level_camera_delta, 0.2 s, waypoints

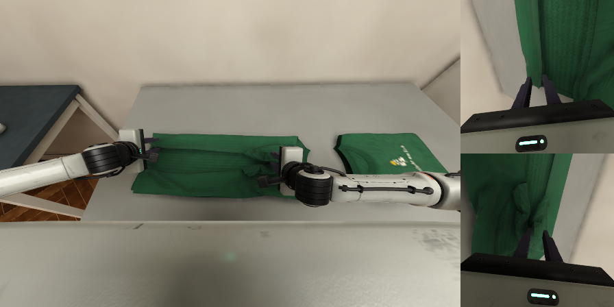R 161 487 279, -1 74 67, -1 -67 74, 30. L -297 498 351, -2 74 68, 1 68 -74, 30. Base. Head 0 58. Camera 1350, 0 85 53, 100 0 0

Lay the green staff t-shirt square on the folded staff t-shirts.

R495465480495504504520 L495465490495490493521 B500500500
